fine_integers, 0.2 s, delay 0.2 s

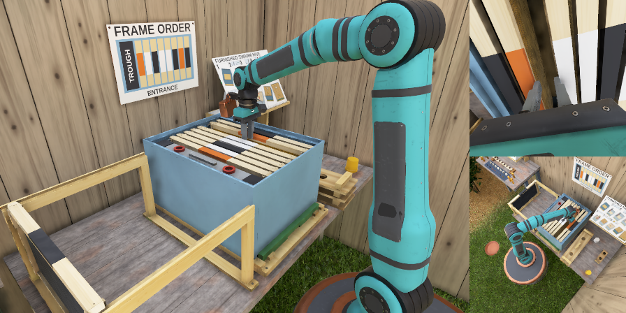R 646 -271 281, 0 0 -100, 14 99 0, 26. Base. Camera 95 644 716, 50 -75 -44, -83 -55 -1
64585,-27100,28053,-2131,-31327,35,2621,0,0,0

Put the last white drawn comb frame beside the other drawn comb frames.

64587,-27027,30661,-2133,-31315,27,2867,4,7,3
